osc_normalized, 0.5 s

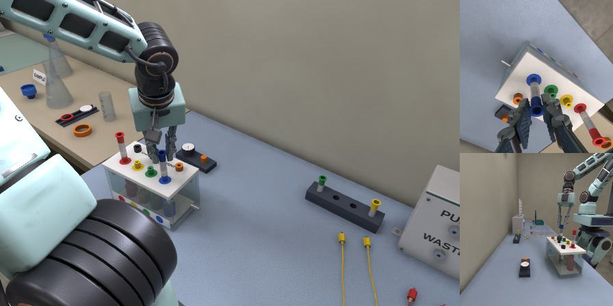R 352 281 974, 17 25 -95, -83 56 -1, 19. Base. Camera -39 -191 1443, 64 46 -62, 60 -80 2

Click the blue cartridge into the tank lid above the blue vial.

[0.001, -0.001, -0.002, 0.000, 0.000, 0.000, 0.50, 0.000, 0.000, 0.000]
